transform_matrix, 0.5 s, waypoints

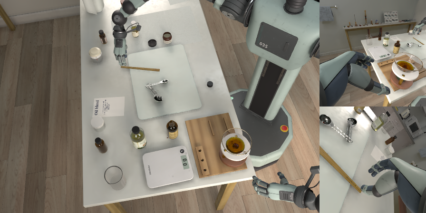R 402 -583 76, 0 -1 -100, 85 52 0, 34, tips 12 16 104, 20 63 105, 5 62 105, -8 34 55. L 556 233 198, -47 -55 -68, -76 65 0, 72, tips 13 3 105, 18 -82 105, 3 -82 106, -10 -82 102. Base. Camera 977 201 1196, -36 -37 -86, -63 78 -7
right matrix: -0.519 0.854 0.000 0.402 0.854 0.519 -0.007 -0.583 -0.006 -0.004 -1.000 0.076; gripper: 0.034; thumb: 0.012 0.016 0.104; index: 0.020 0.063 0.105; middle: 0.005 0.062 0.105; ring: -0.008 0.034 0.055
left matrix: -0.445 -0.761 -0.472 0.556 -0.521 0.649 -0.555 0.233 0.729 -0.001 -0.685 0.198; gripper: 0.072; thumb: 0.013 0.003 0.105; index: 0.018 -0.082 0.105; middle: 0.003 -0.082 0.106; ring: -0.010 -0.082 0.102
base: 0.000 0.000 0.000

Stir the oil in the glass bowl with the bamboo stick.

right matrix: -0.493 0.870 0.005 0.402 0.870 0.493 -0.005 -0.600 -0.007 0.002 -1.000 0.076; thumb: 0.013 0.016 0.105
left matrix: -0.443 -0.762 -0.472 0.556 -0.521 0.647 -0.556 0.232 0.729 -0.001 -0.685 0.198; thumb: 0.013 0.004 0.104; middle: 0.003 -0.081 0.105; ring: -0.011 -0.082 0.102
